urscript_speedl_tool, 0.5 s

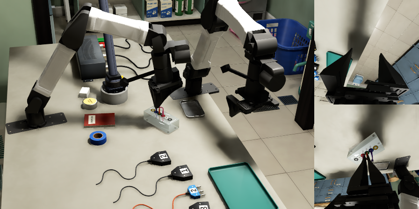R 11 811 1304, 17 98 9, -34 -3 94, 6. L 280 777 1220, -2 100 -1, 89 2 45, 75. Camera 889, 1 53 85, 100 -2 0

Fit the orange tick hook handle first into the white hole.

speedl(in_tool([-0.018, 0.003, -0.068, 0.00, 0.00, -0.01]), a=5) # right
rq_move(240) # right
speedl(in_tool([0.000, 0.000, 0.000, 0.00, 0.00, 0.00]), a=5) # left
rq_move(0) # left
